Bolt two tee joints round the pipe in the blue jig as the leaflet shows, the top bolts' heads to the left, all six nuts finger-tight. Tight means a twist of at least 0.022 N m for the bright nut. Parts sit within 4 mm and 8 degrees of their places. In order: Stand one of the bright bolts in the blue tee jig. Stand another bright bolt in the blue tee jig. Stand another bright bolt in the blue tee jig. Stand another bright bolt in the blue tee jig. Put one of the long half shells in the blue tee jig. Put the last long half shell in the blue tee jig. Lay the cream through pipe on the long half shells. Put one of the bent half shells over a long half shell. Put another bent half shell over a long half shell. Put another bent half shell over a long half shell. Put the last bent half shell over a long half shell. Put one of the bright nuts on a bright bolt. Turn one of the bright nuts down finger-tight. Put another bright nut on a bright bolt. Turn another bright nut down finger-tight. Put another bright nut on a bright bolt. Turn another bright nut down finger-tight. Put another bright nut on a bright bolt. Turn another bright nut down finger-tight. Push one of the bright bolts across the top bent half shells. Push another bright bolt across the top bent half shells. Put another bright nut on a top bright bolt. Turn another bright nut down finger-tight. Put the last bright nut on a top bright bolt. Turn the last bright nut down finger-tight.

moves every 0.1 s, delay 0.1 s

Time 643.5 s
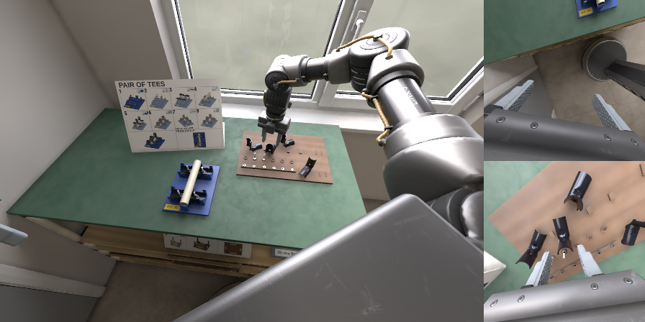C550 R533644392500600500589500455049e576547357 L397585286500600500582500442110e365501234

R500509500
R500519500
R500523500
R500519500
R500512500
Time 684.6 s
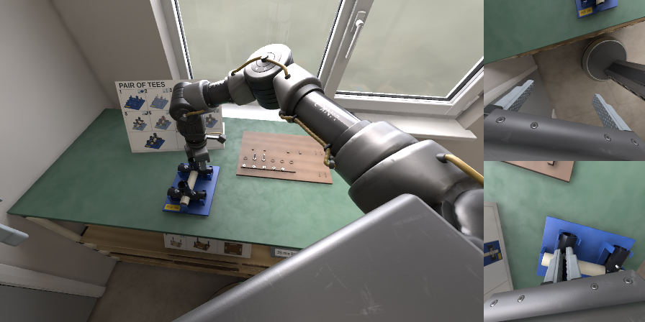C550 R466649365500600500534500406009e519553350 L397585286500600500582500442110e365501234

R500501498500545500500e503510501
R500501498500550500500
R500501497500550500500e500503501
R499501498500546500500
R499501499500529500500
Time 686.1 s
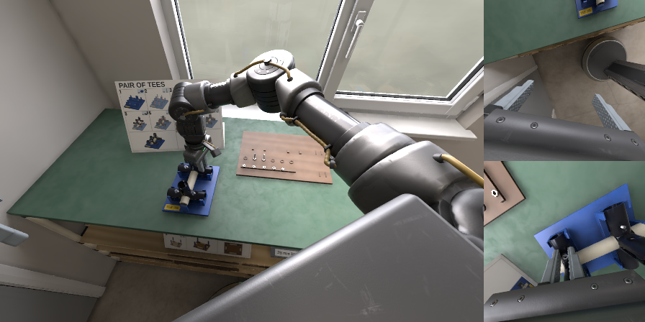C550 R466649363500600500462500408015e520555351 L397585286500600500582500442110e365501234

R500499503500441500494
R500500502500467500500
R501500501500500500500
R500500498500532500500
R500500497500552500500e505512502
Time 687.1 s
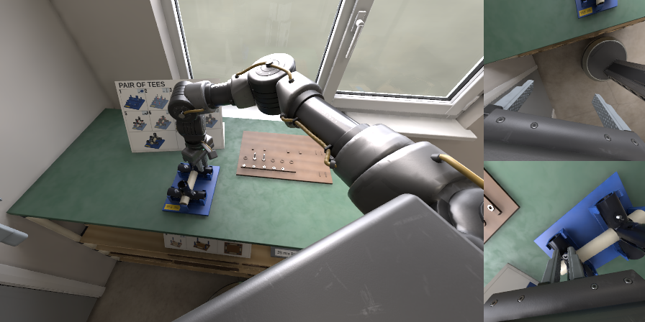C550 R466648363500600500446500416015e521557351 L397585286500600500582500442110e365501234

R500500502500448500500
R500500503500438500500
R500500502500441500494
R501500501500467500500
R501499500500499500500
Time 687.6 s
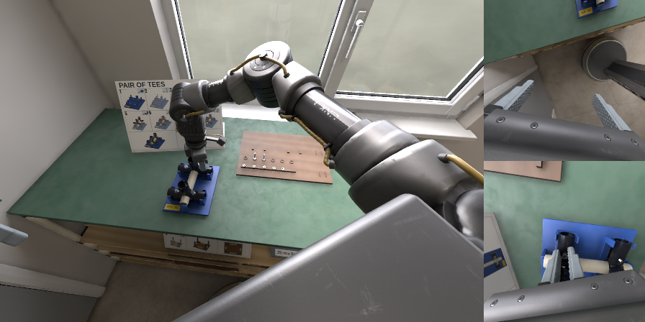C550 R466649364500600500530500405015e519551350 L397585286500600500582500442110e365501234

R500500499500532500500e502505500
R500500498500552500500
R500500497500562500500
R500500497500559500505
hold
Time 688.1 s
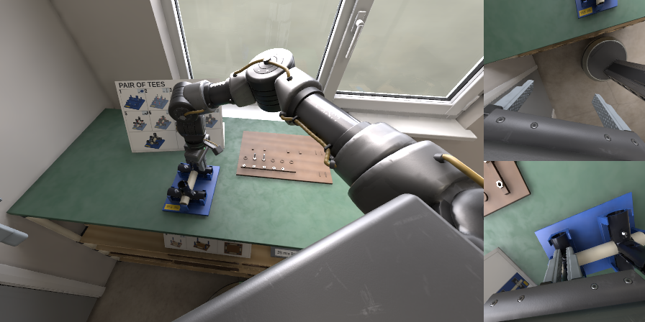C550 R466648363500600500463500407010e520555351 L397585286500600500582500442110e365501234

R500500500500501500500
R500500501500468500500e496489499
R500499502500448500500
R500499502500438500500
R501500503500442500494
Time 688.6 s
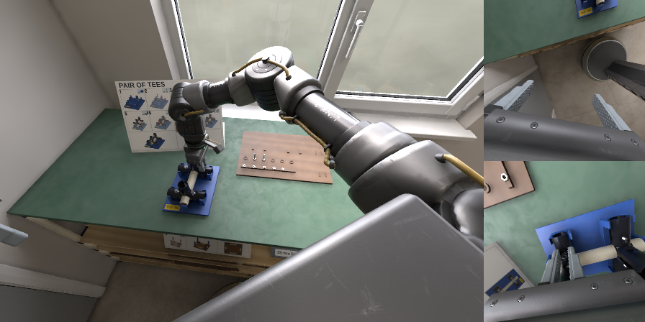C550 R466649364500600500492500400015e519554350 L397585286500600500582500442110e365501234

hold
R500500500500499500500
R500500498500532500500e502505501
R500500497500552500500
R500500497500562500500
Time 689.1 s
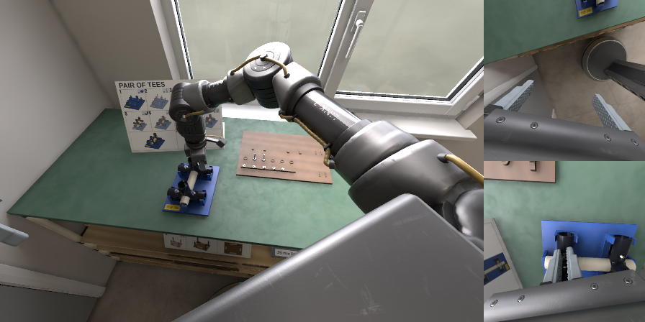C550 R466649364500600500515500401011e519552350 L397585286500600500582500442110e365501234

R500500497500559500504
R500500499500533500500
R500500500500501500500
R500500501500468500500e497490499
R500500502500448500500
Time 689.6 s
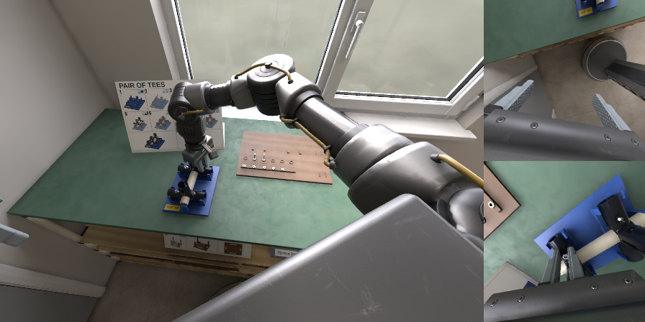C550 R466649363500600500449500414015e520557351 L397585286500600500582500442110e365502234

R500499503500438500500
R500499503500441500494
R501499501500467500500
R501500500500499500500
R501500498500532500500e503506502
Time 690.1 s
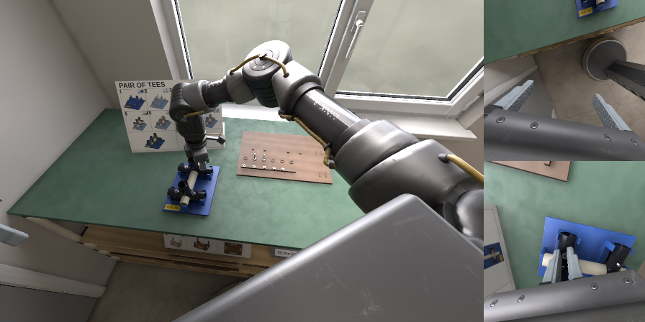C550 R466649364500600500532500405012e518551350 L397585286500600500582500442110e365501234

R500500498500552500500
R500500497500562500500
R500500497500559500504e503510501
R500500499500533500500
R500500500500501500500
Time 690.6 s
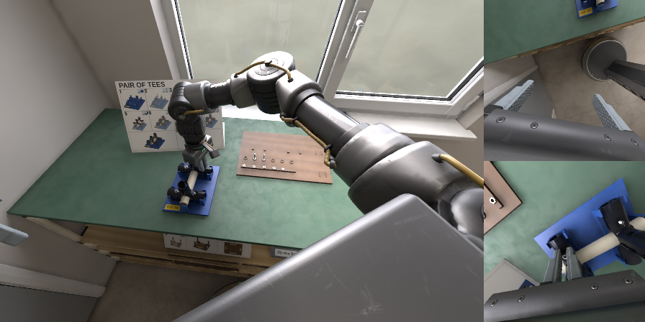C550 R466649363500600500454500411010e520556351 L397585286500600500582500442110e365501234

R500500501500468500500
R500500502500448500500e495486499
R501500503500438500500
R500499503500441500495
R500499501
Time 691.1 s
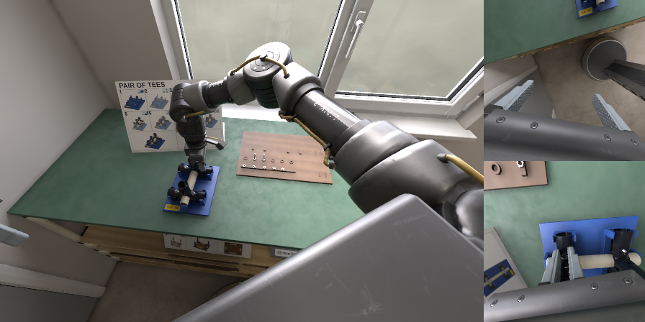C550 R466649364500600500513500401014e519552350 L397585286500600500582500442110e365502234

R500500499500499500500
R501501498500532500500e503506503
R501500498500552500500
R500500497500562500500
R499500498500558500505
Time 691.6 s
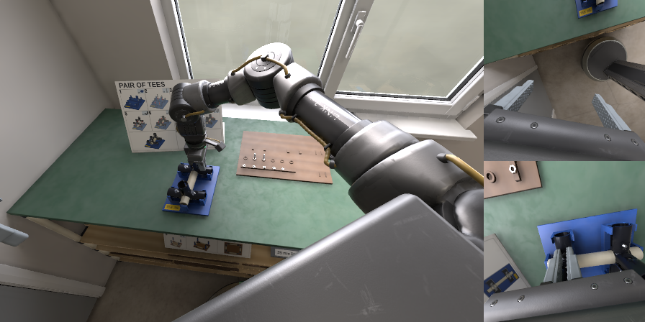C550 R466649364500600500484500401010e519552350 L397585286500600500582500442110e365501234

R500500499500533500500
R500500500500501500500e500498499
R501500501500468500500e498490499
R500500502500448500500
R500500503500438500500
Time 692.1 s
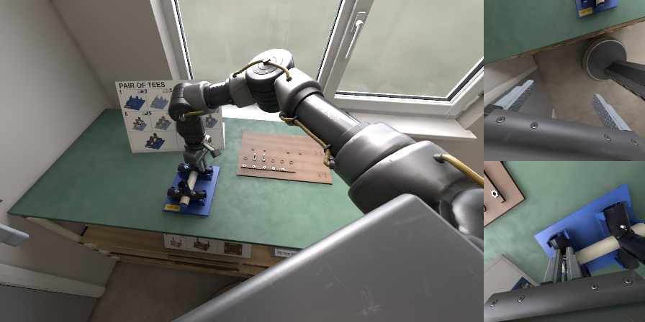C550 R466649364500600500470500404011e520555350 L397585286500600500582500442110e365501234

R500499503500441500494e494484497
hold
R500499500500499500500
R500500498500532500500
R500500497500552500500
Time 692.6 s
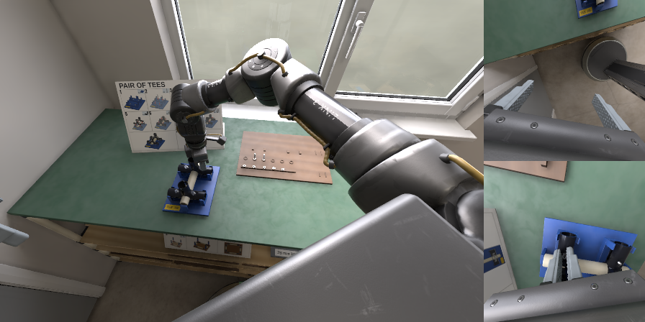C550 R466649364500600500523500403010e518550350 L397585286500600500582500442110e365502234

R500500497500562500500e505514502
R500500498500559500504
R500500499500533500500
R500500499500501500500
R500499501500468501500
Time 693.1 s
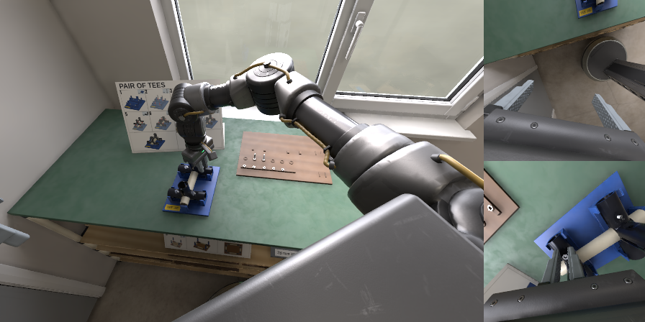C550 R466650363500600500446500416014e520557350 L397586286500600500582500442110e365502234

R501499502500447501500e498486500
R501500503500438500500 Le500501500
R500500502500441500495e493484496
R500501501500467500500
R500498501500495500500
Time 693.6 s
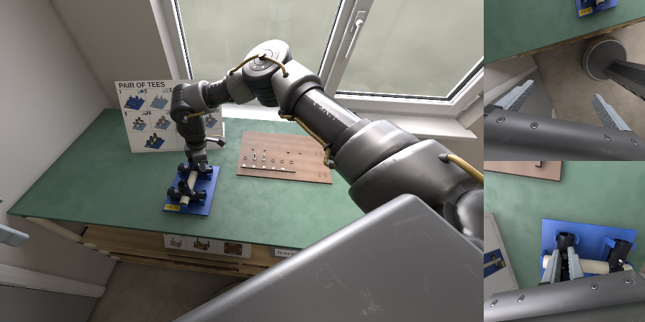C550 R466648364500600500530500405014e518550350 L397585286500600500582500442110e365501234

R500500500500507500500
R501500500
hold
hold
hold
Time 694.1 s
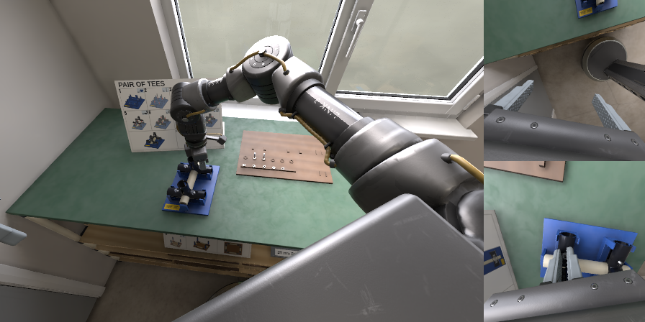C550 R466648364500600500526500404011e518549350 L397584286500600500582500442110e365501234

hold
hold
R500500499500525500500
R500499497500550500500
R500500497500563500500
R499500497500559500504e503512501
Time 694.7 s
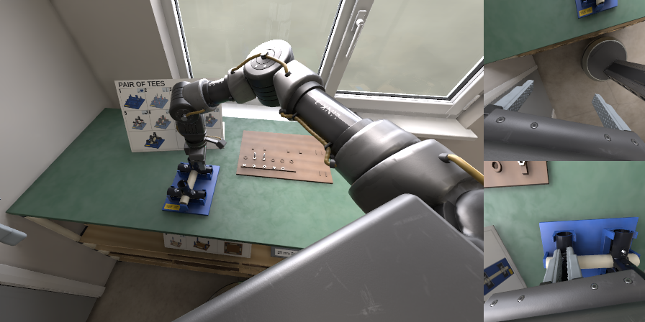C550 R466648364500600500494500400011e520552350 L397584286500600500582500442110e365501234

R500500498500533500500
R500500500500501500500
R501500501500468500500
R501499502500448500500
R500499503500438500500
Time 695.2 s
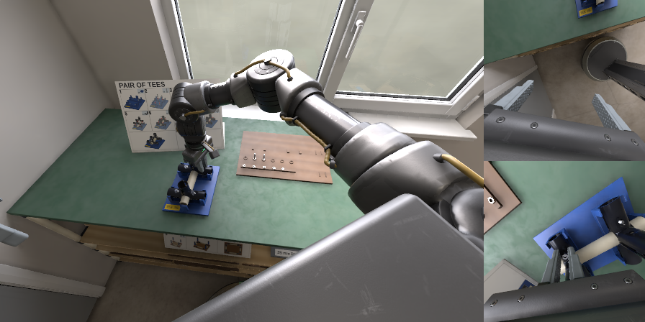C550 R466649363500600500462500408015e520555351 L397585286500600500582500442110e365502234

R500500503500440500494e493484497
R500500501500466500500
R500499500500499500500
R500500498500532500500
R500500498500552500500
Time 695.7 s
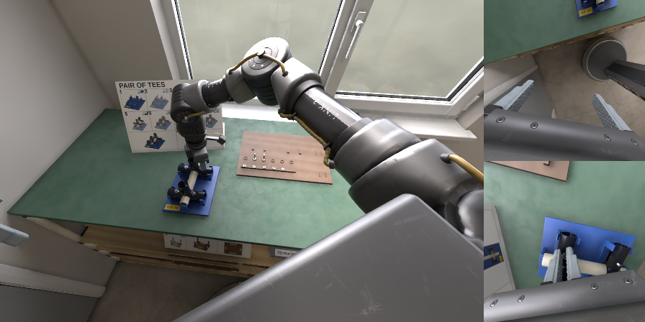C550 R466649364500600500528500404009e518550350 L397585286500600500582500442110e365502234

R500500497500563500500
R500500497500560500505e504513502
R500500498500533500500
R500500500500501500500
R500500501500468500500
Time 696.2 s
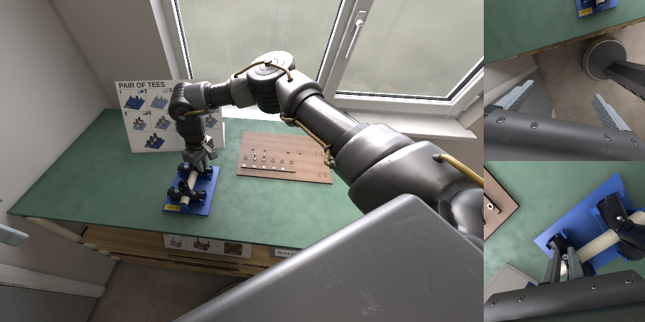C550 R466649363500600500447500415014e520556351 L397585286500600500582500442110e365502234

R501500502500448500500
R501500503500437500500e495485497
R500499503500441500495
R500499501500468500500
R500499499500500500500
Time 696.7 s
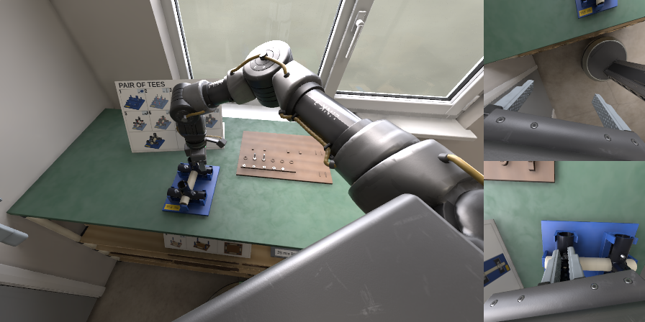C550 R466649364500600500523500403014e518551350 L397585286500600500582500442110e365501234

R501500498500532500497
R501500498500552500500e504510503
R500500497500562500500
R499500497500559500505
R499500498500533500500
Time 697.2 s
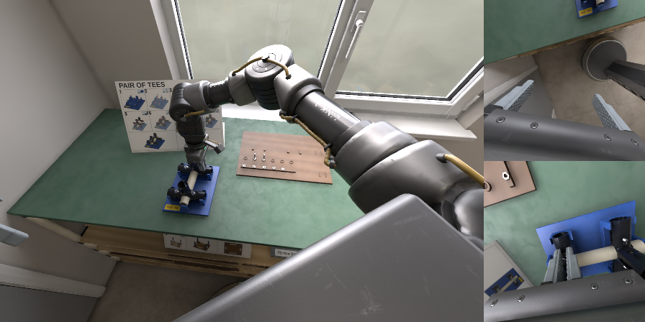C550 R466649363500600500473500404009e520554350 L397585286500600500582500442110e365502234

R500500500500501500500
R501500502500468500500
R501500502500447500500e496486499
R501500503500438500500
R500499503500441500494
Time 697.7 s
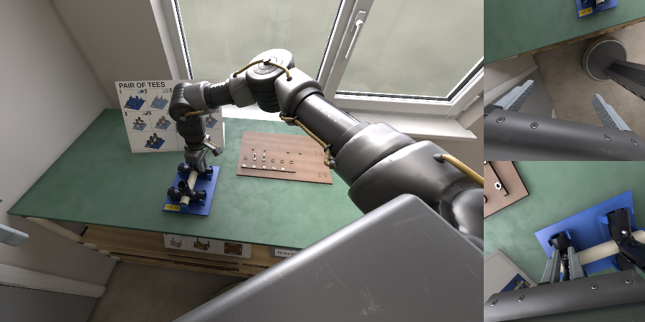C550 R466649364500600500481500402015e520554350 L397585286500600500582500442110e365502234

R500499501500468500500
R500499500500499500500
R501500498500531500500
R500500497500552500500e504511502
R500500497500563500500
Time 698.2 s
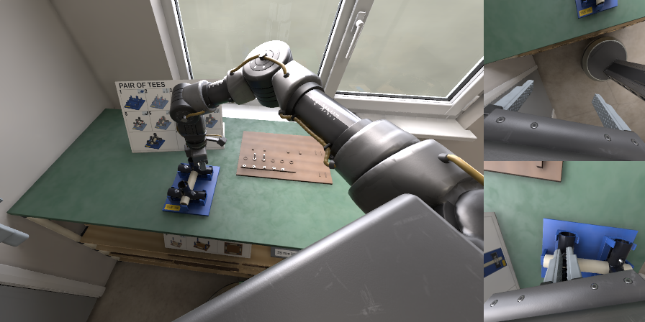C550 R466649364500600500523500403010e519552350 L397585286500600500582500442110e365502234

R499500497500559500505
R500500499500533500500
R500500500500501500500
R501500502500468500500e497491500
R501500502500448500500
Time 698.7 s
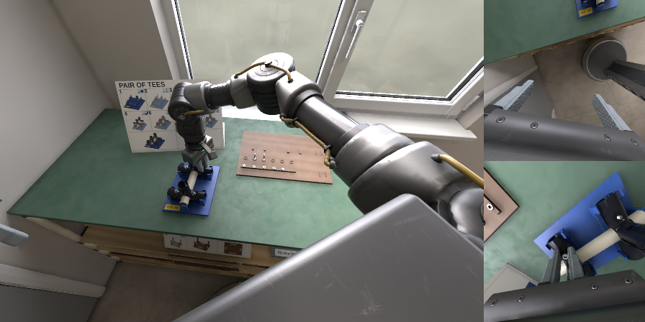C550 R466649363500600500449500414015e520557351 L397585286500600500582500442110e365502234

R500499502500437500500
R500499502500441500494e494483497
R500500501500467500500
R501500500500499500500
R500501498500532500500
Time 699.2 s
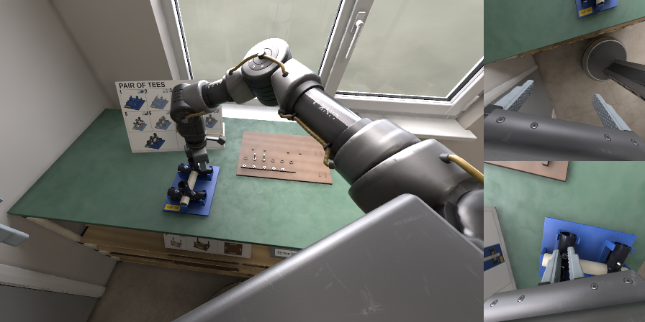C550 R466649364500600500532500405014e518550350 L397585286500600500582500442110e365502234

R500500498499552500500
R500500497499562500500
R500500497500559500505e504513502
R500500498500532500500
R500500500500501500500
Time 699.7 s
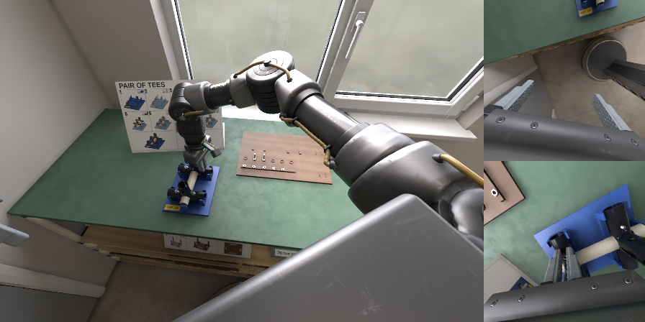C550 R466649363500600500462500407009e520556351 L397585286500600500582500442110e365502234

R500500502500468500500
R501500502500448500500
R501500502500438500500e495484498
R500499503500441500495
R500499502500467500500
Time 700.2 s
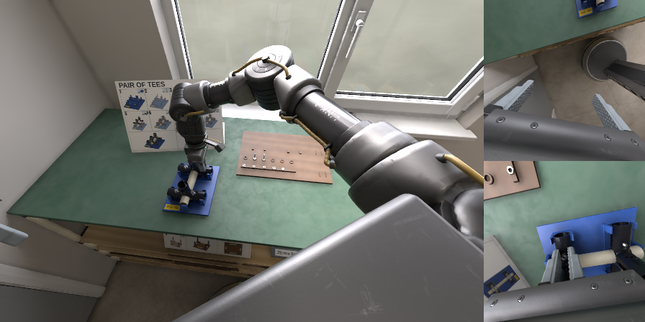C550 R466649364500600500492500400014e519552350 L397585286500600500582500442110e365501234

R500500500500499500500
R501500498500532500497
R501500497500552500500
R500500497500562500500e504515503
R499500497500559500506
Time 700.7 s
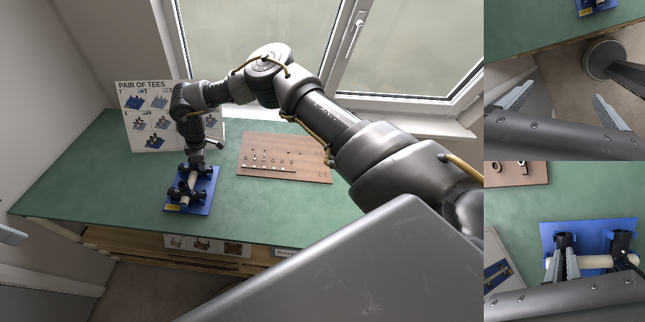C550 R466649364500600500494500400009e520553350 L397585286500600500582500442110e365501234

R500500499500533500500
R500500500500501500500
R501500502500468500500e497491500
R500500502500448500500
R500499502500438500500
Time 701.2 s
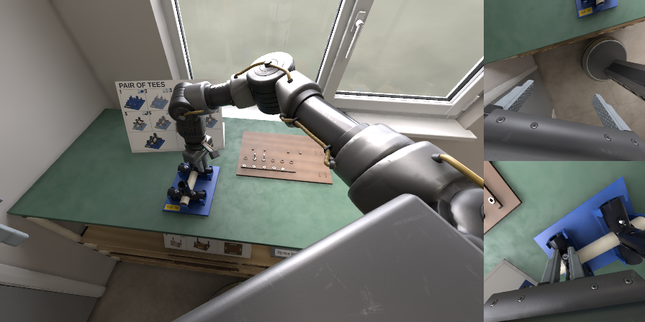C550 R466649363500600500462500408015e520556351 L397585286500600500582500442110e365502234

R500499502500441500494e494484497
R501500501500467500500
R501500500500500500500
R500500498500532500500
R500500498500552500500
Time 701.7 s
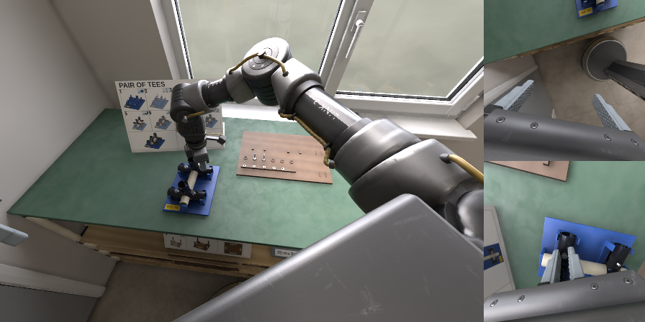C550 R466649364500600500528500404015e518550350 L397585286500600500582500442110e365502234

R500500497500561500500e504515503
R500500498500558500504
hold
R501500500500501500500
R501500501500468500500
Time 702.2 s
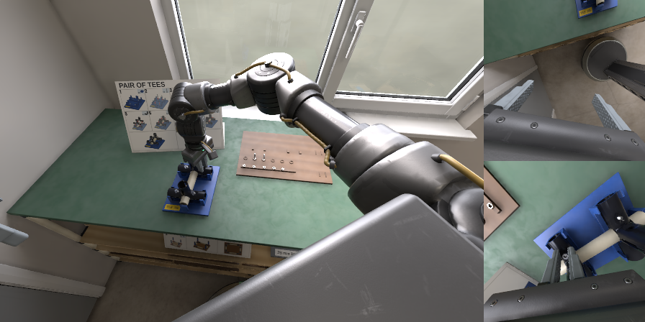C550 R466649363500600500446500416015e520557351 L397585286500600500582500442110e365502234

R501500502500452500500e496486499
R500499501500463500500
R500499500500483500500
hold
hold
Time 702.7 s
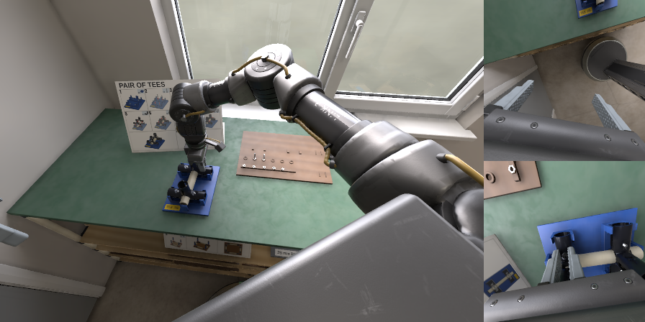C550 R466649364500600500494500400015e519553350 L397585286500600500582500442110e365502234

hold
R500500501500476500500
R500500502500456500494
R500500502500469500500
R500500500500499500500
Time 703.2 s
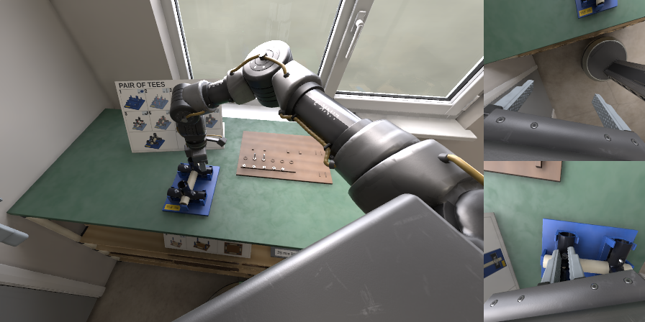C550 R466649364500600500530500404014e519551350 L397585286500600500582500442110e365502234

R500500499500531500500
R500500498500552500500e504511502
R500500497500562500500
R500500497500559500505
hold
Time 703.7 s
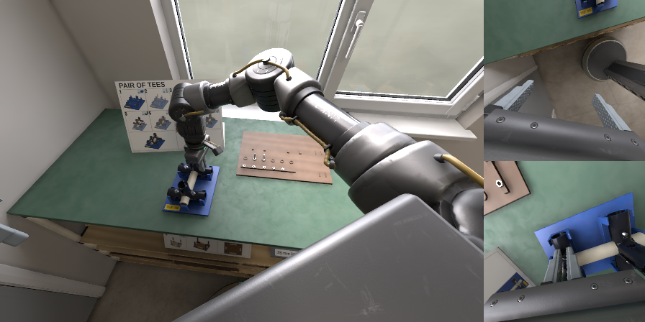C550 R466649363500600500463500407010e520555350 L397585286500600500582500442110e365502234

R500500500500502500500
R500500501500469500500e496489499
R501499502500447500500
R501499503500437500500
R500500503500441500495
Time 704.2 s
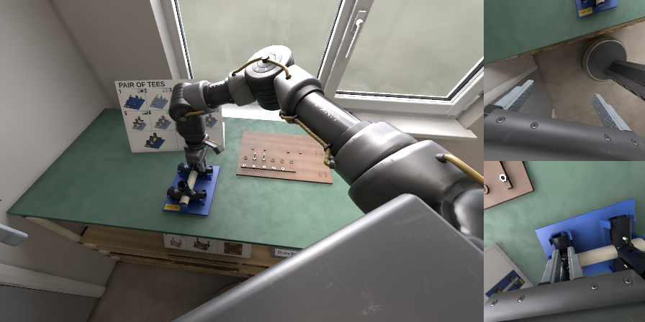C550 R466649363500600500481500402015e519553350 L397585286500600500582500442110e365501234

hold
R500500500500499500500
R501500498500532500500
R500500497500553500497e504510502
R500500497500562500500
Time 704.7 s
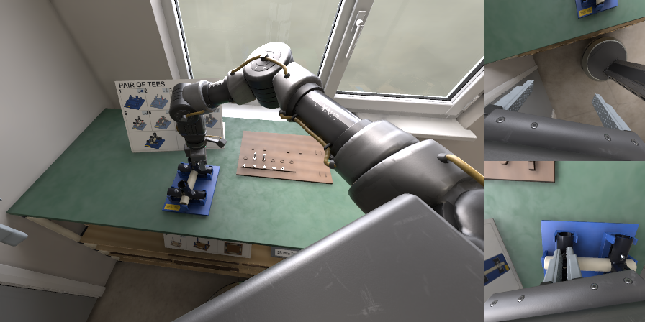C550 R466649364500600500515500401010e519552350 L397585286500600500582500442110e365501234

R500500497500559500505
hold
R500499500500500500500
R500499502500468500500
R500499502500448500500
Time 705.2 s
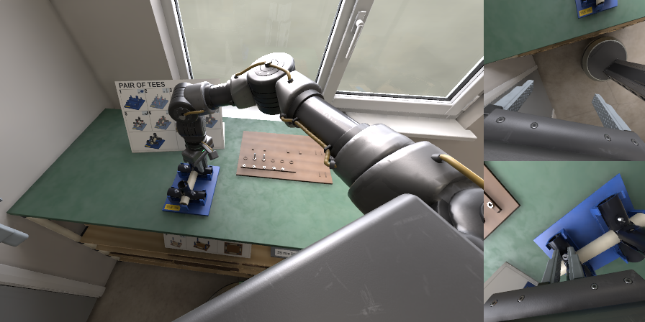C550 R466649363500600500454500411014e520557351 L397585286500600500582500442110e365502234

R500500502500438500500e494483498
R500500503500441500495
hold
R500500500500499500500
R501500498500532500500
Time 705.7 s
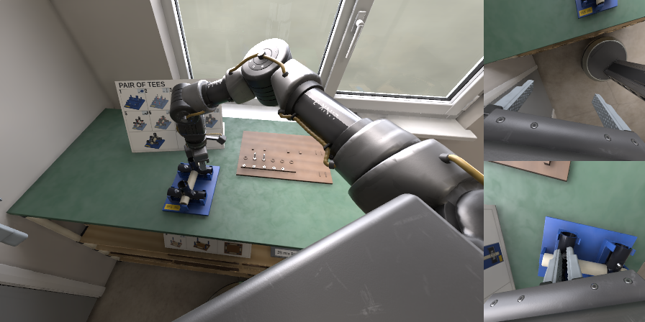C550 R466649364500600500531500405011e518550350 L397585286500600500582500442110e365501234

R501500497500553500500
R500500497500563500500e505515502
R499500497500559500504
hold
R500500500500501500500
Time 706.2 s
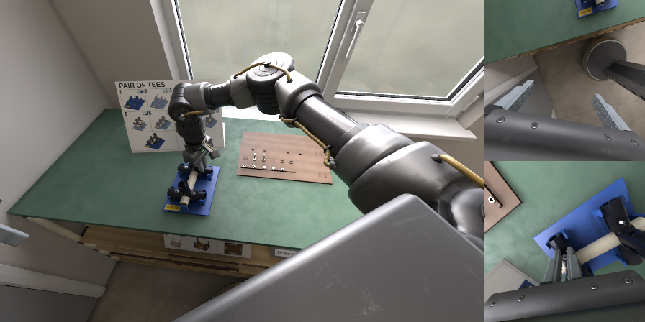C550 R465649363500600500448500415015e520557351 L397585286500600500582500442110e365502234

R501499502500468500500
R501499502500447500500e496486500
R500499502500438500500
R500500502500441500495
R500500502500467500500
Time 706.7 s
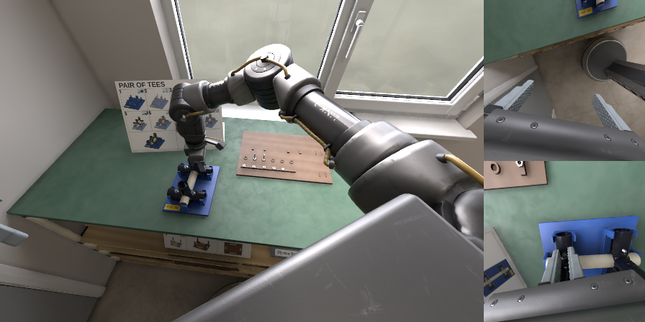C550 R466649364500600500514500401014e519553350 L397585286500600500582500442110e365502234

R501500500500500500500e500498501
R501500498500532500497e503505501
R500500497500552500500
R500500497500563500500
R500500497500559500505
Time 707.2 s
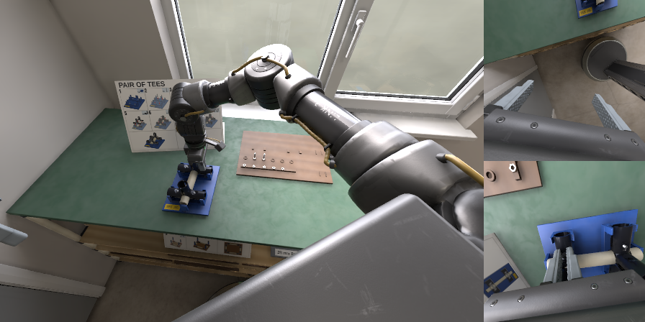C550 R466649363500600500483500401010e519553350 L397585286500600500582500442110e365501234

R500500499
R500500500499500500500e499498499
R500499501500468500500e497490499
R500499502500448500500
R500500502500438500500e494484499
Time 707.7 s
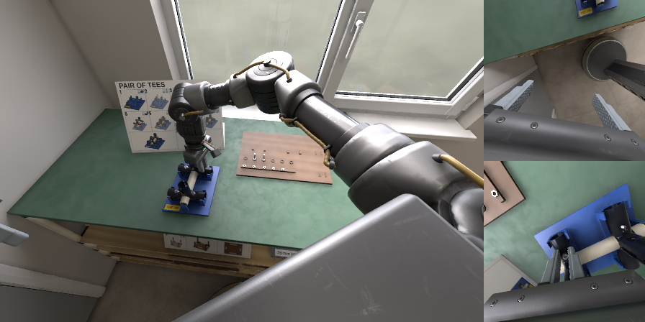C550 R466649363500600500462500408015e520556350 L397585286500600500582500442110e365502234

R500500503500441500494
hold
R501500500500499500500
R501500498500532500500
R500500498500553500500
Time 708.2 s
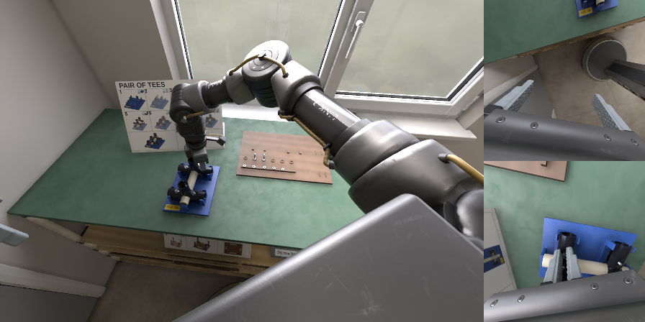C550 R466649364500600500523500403010e518551350 L397585286500600500582500442110e365502234

R500500497500562500500e504513502
R500500497500558500505
hold
R500500500500501500500
R501500502500468500500
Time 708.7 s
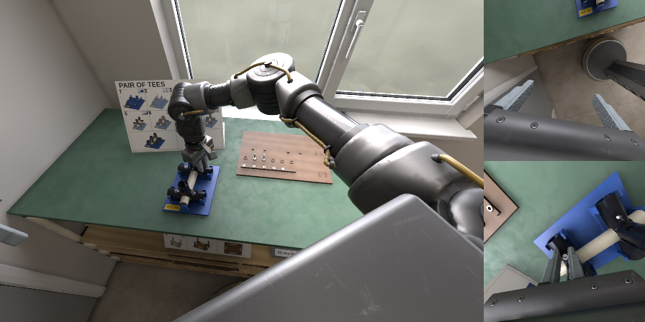C550 R466649363500600500446500416015e520557351 L397585286500600500582500442110e365502234

R501499502500447500500
R500499502500438500500e495485499
R499500502500441500494
hold
R500500500500499500500
